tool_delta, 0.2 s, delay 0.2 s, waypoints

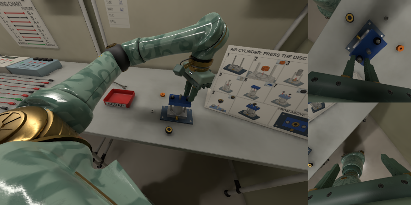R 398 132 23, 0 100 0, 75 0 -67, 110. L 140 268 317, -1 100 0, -31 -1 95, 24. Base. Head 42 44. Camera 396, 0 69 72, 100 0 0

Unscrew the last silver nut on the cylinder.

R500500500500500500500 L500500500500500500476 B500500500
